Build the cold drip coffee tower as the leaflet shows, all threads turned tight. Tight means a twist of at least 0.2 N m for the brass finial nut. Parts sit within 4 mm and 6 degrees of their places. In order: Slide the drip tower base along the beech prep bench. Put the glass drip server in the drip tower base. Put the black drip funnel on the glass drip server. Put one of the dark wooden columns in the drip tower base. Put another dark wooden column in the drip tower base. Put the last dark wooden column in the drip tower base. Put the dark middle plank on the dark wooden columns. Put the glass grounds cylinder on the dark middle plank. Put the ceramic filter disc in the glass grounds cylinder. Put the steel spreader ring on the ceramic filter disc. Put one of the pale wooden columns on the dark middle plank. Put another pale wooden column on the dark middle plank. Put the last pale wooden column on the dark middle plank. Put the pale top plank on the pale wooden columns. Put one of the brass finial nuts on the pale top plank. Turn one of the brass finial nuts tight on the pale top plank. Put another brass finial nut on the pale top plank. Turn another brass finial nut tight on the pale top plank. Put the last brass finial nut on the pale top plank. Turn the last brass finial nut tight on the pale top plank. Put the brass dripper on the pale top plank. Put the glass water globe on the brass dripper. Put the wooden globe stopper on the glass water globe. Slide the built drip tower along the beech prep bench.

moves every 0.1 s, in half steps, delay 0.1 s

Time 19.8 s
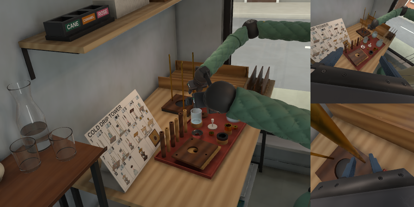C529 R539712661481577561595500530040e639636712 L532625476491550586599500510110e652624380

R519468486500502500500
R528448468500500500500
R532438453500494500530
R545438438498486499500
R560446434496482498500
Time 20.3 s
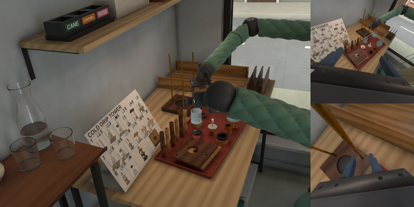C529 R545702653479577560594500533040e639630713 L532624476491550586599500510110e652624380

R570456434496478498500
R578466432496474498500
R582478428496470498500
R581490425497470497500
R578502420497470497500
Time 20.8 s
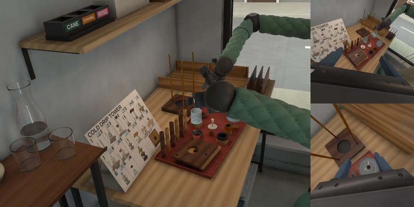C529 R563693635467579552584500554070e642627716 L532624476491550586599500510110e652624380

R575508416497470497500
R573512417497470497500
R575512418495472496500
R573508422497476497500
R572504426497478497500
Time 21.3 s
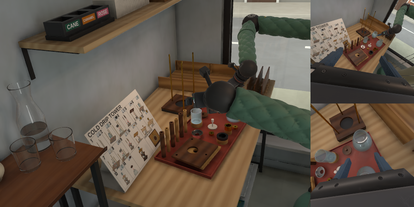C529 R583696613457581540568500574070e637629711 L532624476491550586599500510110e652624380

R557500439498484499500
R544498455498490499500
R528498475498494499500
hold
hold
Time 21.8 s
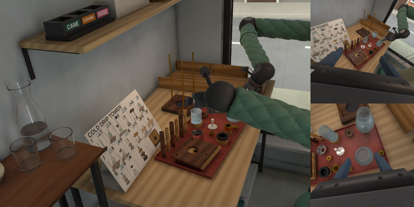C529 R594696601454582534559500581070e633630706 L532624476491550586599500510110e651624380

hold
hold
hold
hold
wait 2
R498510506
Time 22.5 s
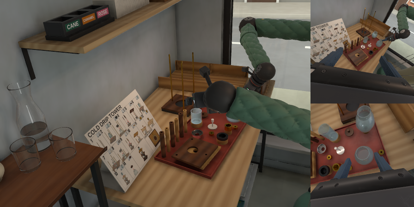C529 R594696601454582534559500581070e633630706 L532624476491550586599500510110e652624380

R491522511
R485532515
R482534517
R485530515
R491522511
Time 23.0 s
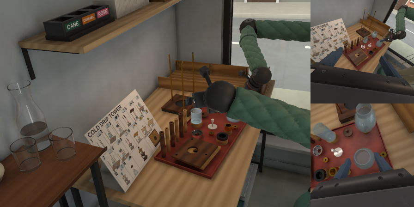C529 R590704604454582534559500581070e634634708 L532624476491550586599500510110e652624380

R495510507502500501500
R499500502
R502496501500500500500
R504496502500500500473
hold
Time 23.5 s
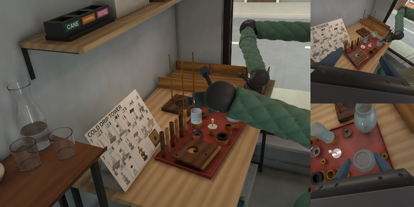C529 R589706605454582534559500581066e634635708 L532624476491550586599500510110e652624380

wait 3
R502498501500500500492
hold
hold
R501494503e497496497 L504492502
R501482503e496482494 L504480502e486486507
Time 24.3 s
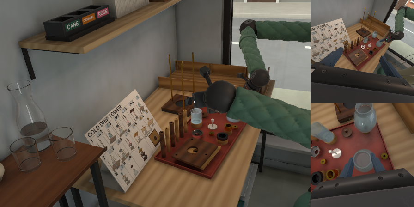C529 R589706605454582534559499581049e634635707 L532624476491550586599500510110e652624380

R502464501e497466497 L504462502e486470507
R504448500e497454497 L503448503e486456507
R504438502e497448497 L505438504e484448508
R504436502e497448497 L506438502e484450508
R504440502e497450497 L504440502e484452508
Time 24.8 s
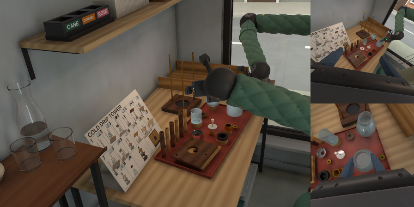C529 R589693605454582534559499581049e634622708 L533612476491550586599500510110e652612380

R502450501e495456496 L502450501e484454508
R502468501e496468494 L501466503e486462507
R502484501e496484494 Le488478508
L504494502
hold
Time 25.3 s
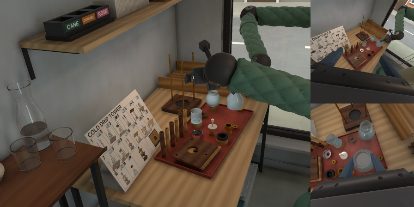C529 R589686604454582534559499581049e634615707 L532605476491550586599500510110e652604380

hold
hold
R483482510 L506510502496502500500
R461468521 L504526502492502499500
R438454531 L504536502489504500500
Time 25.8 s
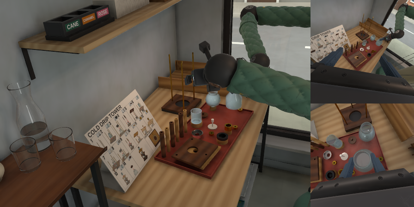C529 R586684606454582535559499581049e635614708 L532607476492551585600500510110e652604380

R422444537497498501500 L504538502489504500500
R415436543 L504538502489504500500
R415434549499498502500 L504540500489504500500
R421440554501496503500 L504538500489504500500
R425452562 L505538498490504498500
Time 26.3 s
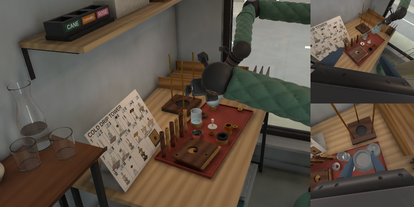C529 R565670616453582533558500581049e639605713 L532618476495559580600501506110e651606380

R426482569500496500500 L506534500492504499500
R430514571500496500500 L504528502492504499500
R428540570499496502500 L504516502
R428554565499496502500 L502502501497500501500
R428564559500496500500
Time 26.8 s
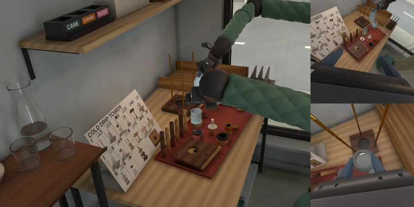C529 R545672634452582531555500583049e644604718 L533626475498564577600500503110e649607381

R430566554500496500500e483530484 L504494502
R432566550499496502500 Le485496509
R435564549499496502500
R444558542
R458554535
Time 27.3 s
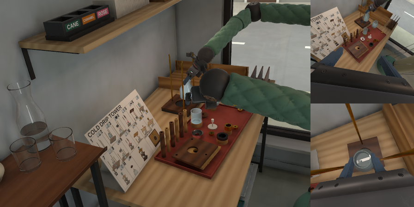C529 R526690647451582530553500585049e643611717 L533625475497564577600500503110e650606381

R473536519
R488528508
R499512502
hold
hold
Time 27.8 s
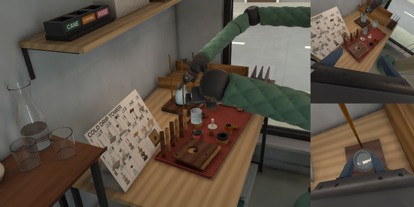C529 R521698651451582530552501585049e641616714 L533625475497564577600500503110e650606381

R502498501500498500500
R502498501
hold
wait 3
L506494502
hold
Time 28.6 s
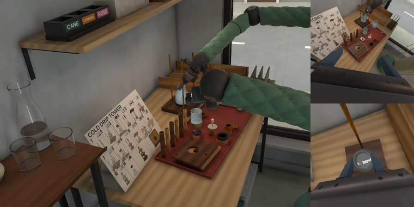C529 R521698651451582529552500586049e641616714 L533625475497564577600500503110e650606381

hold
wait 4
R504498502
R504504502502500501500
R502508501
R503508499502500501500
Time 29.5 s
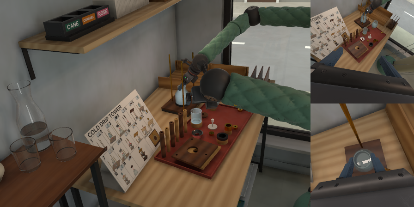C529 R521699651451582530552500586049e641617714 L533625476497564577600500503110e650606381

R502508501
R504508502
R504508502
R504508502
R502508501
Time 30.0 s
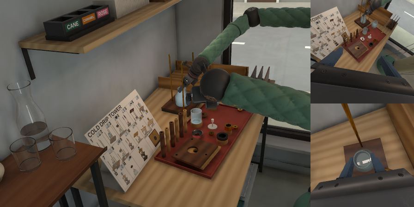C529 R521702651451582530552499586049e640618713 L533625476497564577600500503110e650606381

R502508501
R504508502
hold
R504496502
R503496503
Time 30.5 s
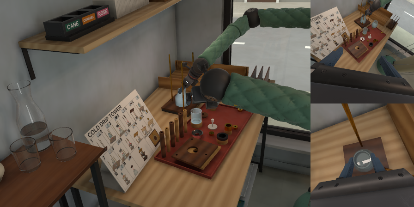C529 R521704651450581530552500586049e640619713 L533625475497564577600500503110e650606381

hold
hold
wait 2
R504496502502500501521
hold
hold
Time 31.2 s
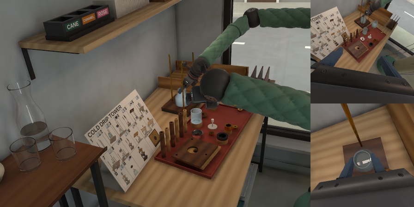C529 R521704651451581531552499586049e640619713 L533625476497564577600500503110e650606381

hold
R506492500
R518474494
R529454486
R539442479
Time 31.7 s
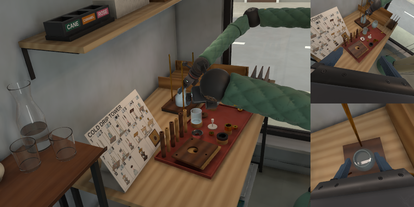C529 R522701650451581531552499586070e641618714 L533625476497564577600500503110e650606381

R547446470
R561460456
R574482442498502499503
R575500427
R569512416
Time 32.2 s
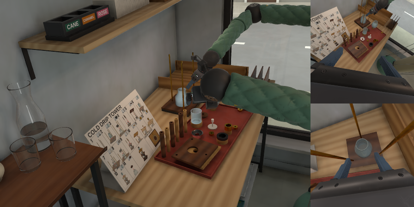C529 R538691638451581531552500585073e642614716 L533625475497564577600500503110e650606381

R560520406
R552522400
R544522399
R537522394e443524429
R532522396e441522422
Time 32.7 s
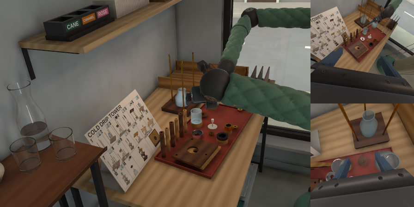C529 R551697613451581531552500585073e632619704 L533625475497564577600500503110e650606381

R530522396e443526418
R530524396e446532415
R530522396e450534412
R530522396e454540407
R533524394e456538406
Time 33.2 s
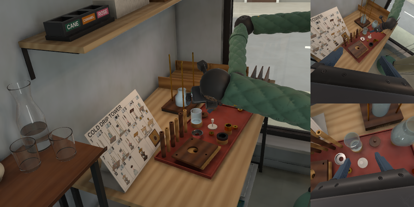C529 R558703585451581531552499585073e619626683 L533625475497564577600500503110e650606381

R534524397e461536406
R536526398e465542401
R536524402
R532520418
R525514439
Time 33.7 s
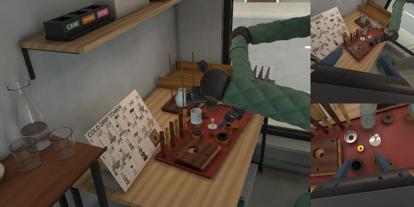C529 R565710560451582531552499585073e612633665 L533625475497564577600500503110e650606381

R518508462
R511504483
hold
hold
hold
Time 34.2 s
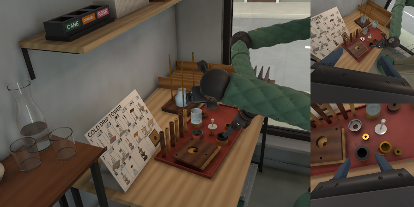C529 R569712551451581531552499585073e610636656 L533625476497564577600500503110e650606381

R502496501
hold
hold
hold
R495508507
R487520510498500499500
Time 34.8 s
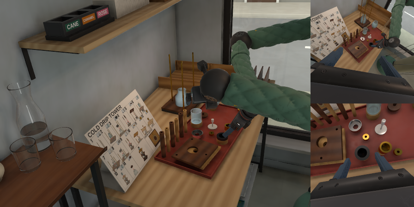C529 R569712551451582531552499585073e610636656 L533625475497564577600500503110e650606381

R481532514
R481532514
R484528513
R487520510
R495510507
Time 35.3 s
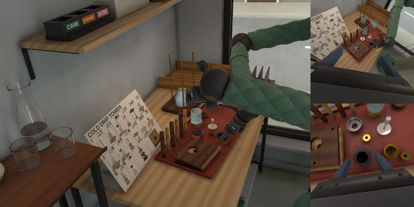C529 R564720554451582530552500585073e611639657 L533625476497564577600500503110e650606381

hold
hold
R502496501500500500477
hold
hold
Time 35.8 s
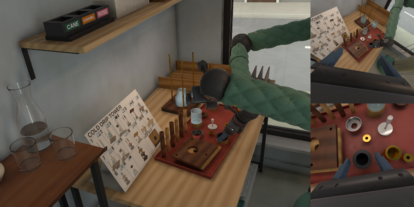C529 R563721554451582530552500585067e611639657 L533625475497564577600500503110e650606381

hold
hold
R504498502500500500493
R504498502500500500504
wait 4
R502476501
R502454505
R500444515
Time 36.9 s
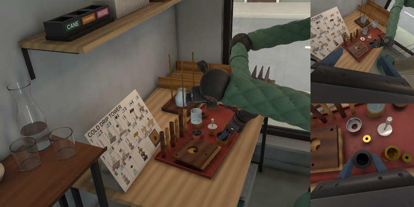C529 R563719554451582530552500585055e611639657 L533625475497564577600500503110e650606381

R497452533
R489456563
R483458588e522478572
R479462604e530478584
R479466610
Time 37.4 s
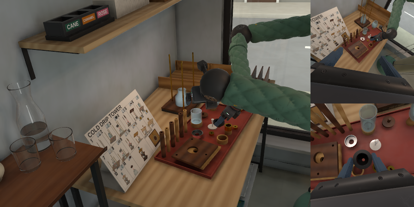C529 R560707571451582530552500585055e615629674 L533625476497564577600500503110e650606381

R475466613
R475468609
R471470613
R469470613
R470474611
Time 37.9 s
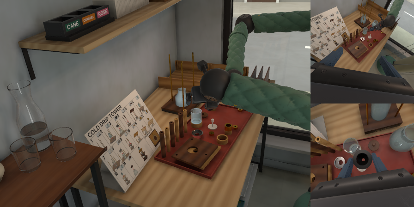C529 R552699601451582530552500585055e627621697 L533625475497564577600500503110e650606381

R466474609
R461474610
R456474607
R450476605
R444476600501500503500
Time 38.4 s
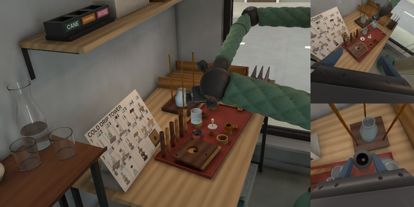C529 R541693629452582530552499585055e639615712 L533625476497564577600500503110e650606381

R438478593
R432480587
R434486572
R442496556
R460508533
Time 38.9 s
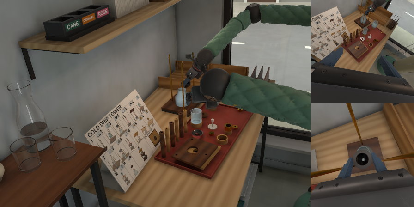C529 R525690648451582530552500585055e642613716 L533625476497564577600500503110e650606381

R481514514
R497510503
hold
R504496502500500500500
hold
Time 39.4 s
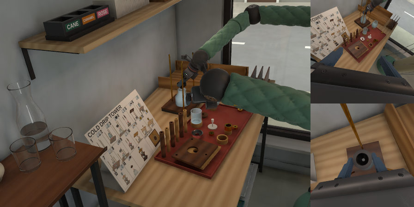C529 R521692651451582531552500585055e641614715 L533625476497564577600500503110e650606381

hold
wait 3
R502500501
R502504501
R503508499498500499500
R503508499
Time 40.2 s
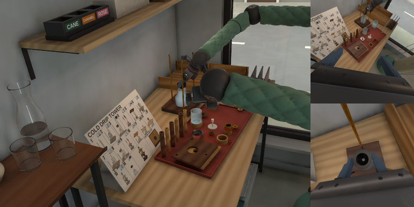C529 R521694651451582530552500585055e641615715 L533625475497564577600500503110e650606381

R502510501
R504510502
R504510502
R504508502
R502508501
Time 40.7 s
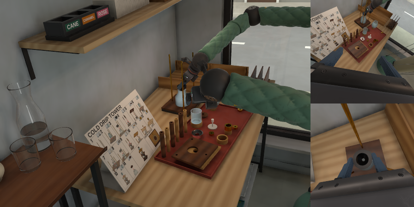C529 R521697651451582530552500585055e641616714 L533625476497564577600500503110e650606381

R501508503
R503510503
R503510503
R504508502
R502504501
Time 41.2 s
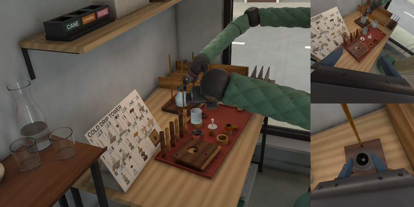C529 R521699651451582530552500585055e641618714 L533625475497564577600500503110e650606381

R502496501
hold
hold
hold
hold
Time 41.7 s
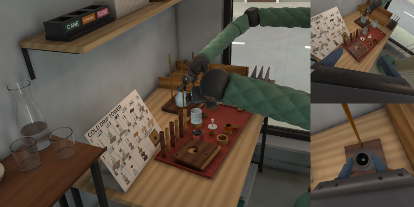C529 R521699651451582530552500585055e640618714 L533625476497564577600500503110e650606381

hold
R504498502500500500517
hold
hold
hold
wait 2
